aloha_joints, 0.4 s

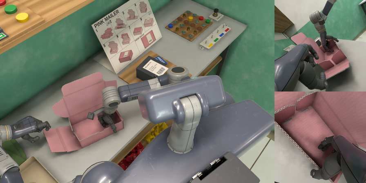R joints 15 70 -87 89 58 -87 65, 440 8 31, -40 -5 -92, 91 12 -40, 64, tips 15 6 124, 23 84 125, 6 85 125, -10 41 67, -22 39 59. L joints 46 69 -60 40 120 -108 -97, 519 273 123, -5 -50 -86, 10 86 -50, 26, tips 16 -18 107, 16 -75 108, 6 -43 75, -10 -40 66, -22 -39 60. Torso joints 548. Base. Camera -184 289 1117, 52 -36 -78, -58 -81 -1
[0.811, 1.198, -1.054, 0.698, 2.100, -1.878, -1.690, 0.27, 0.016, -0.018, 0.107, 0.016, -0.075, 0.108, 0.006, -0.043, 0.075, -0.010, -0.040, 0.066, -0.022, -0.039, 0.060, 0.262, 1.228, -1.514, 1.548, 1.012, -1.512, 1.142, 0.67, 0.015, 0.006, 0.124, 0.023, 0.084, 0.125, 0.006, 0.085, 0.125, -0.010, 0.041, 0.067, -0.022, 0.039, 0.059, 0.548, 0.000, 0.000, 0.000]

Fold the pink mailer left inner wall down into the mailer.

[0.802, 1.202, -1.055, 0.681, 2.099, -1.880, -1.696, 0.27, 0.016, -0.018, 0.107, 0.016, -0.075, 0.108, 0.006, -0.043, 0.074, -0.010, -0.041, 0.066, -0.021, -0.039, 0.059, 0.273, 1.196, -1.543, 1.544, 0.995, -1.494, 1.136, 0.73, 0.015, 0.006, 0.124, 0.024, 0.090, 0.125, 0.006, 0.089, 0.125, -0.010, 0.041, 0.066, -0.022, 0.039, 0.059, 0.547, 0.000, 0.000, 0.000]
